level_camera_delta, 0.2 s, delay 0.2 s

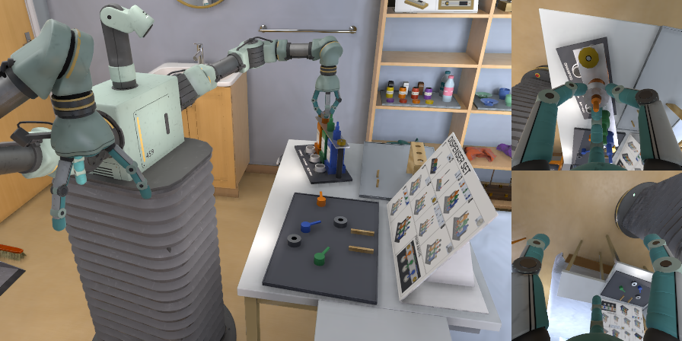R -278 362 601, 0 100 0, 38 0 93, 142, tips 0 -82 147, 71 41 147, -71 41 147. L 256 560 1513, 0 100 -1, 91 0 42, 33, tips 0 23 146, 21 -13 146, -22 -13 146. Base. Camera 1537, -1 47 88, 100 2 0

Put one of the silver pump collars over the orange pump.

R500500500t500500500 L501501498501609499485t500488495i486509493m517508492 B500500500
